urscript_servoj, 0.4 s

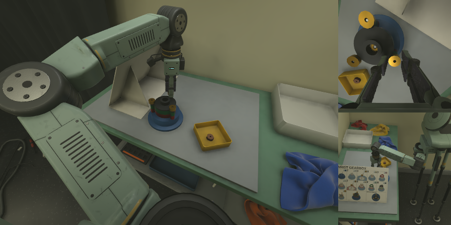R joints -74 115 77 98 63 98 -138, 674 161 129, 0 0 -100, 94 34 0, 31. Torso joints 577. Base. Head 18 45. Camera 233 25 459, 67 22 -71, 31 -95 0
servoj([-1.2952, 2.0129, 1.3448, 1.7023, 1.0995, 1.7149, -2.4101])
rq_move(190)
set_torso([0.577])
set_base([0.000, 0.000, 0.0000])
set_head([0.3145, 0.7859])

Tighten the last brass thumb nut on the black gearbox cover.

servoj([-1.2949, 2.0042, 1.3364, 1.7028, 1.1061, 1.7222, -2.7489])
rq_move(211)
set_head([0.3134, 0.7857])
